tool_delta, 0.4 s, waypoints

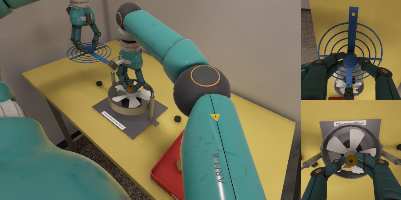R -46 376 475, 0 100 0, -78 0 63, 21, tips 0 -20 145, 12 17 146, -12 18 146. L -225 306 621, 1 100 0, 64 -1 77, 26, tips 0 22 145, 12 -20 146, -12 -21 146. Base. Camera 488, 4 68 73, 100 -7 0

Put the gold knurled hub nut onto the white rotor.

R499502501500499604485t500520492i500485495m500484493 L501500500499500500486t500483494i500514495m500516495 B500500500
